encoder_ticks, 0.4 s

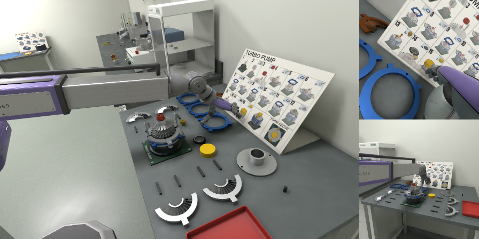R joints 17 83 288 2 -48 -3, 885 -239 42, -3 1 -100, 97 -26 -3, 93, tips 15 -34 107, 21 125 104, 4 126 108, -12 125 105, -29 116 86. Torso joints 689. Base. Camera 401 -760 516, 41 73 -54, 83 -54 -11
2245,2994,288,2071,1503,2011,93,15,-34,107,21,125,104,4,126,108,-12,125,105,-29,116,86,689,0,0,2048

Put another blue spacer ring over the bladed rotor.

2245,2972,292,2072,1525,2010,93,15,-16,118,21,113,114,4,115,117,-12,115,113,-29,107,94,689,0,0,2048
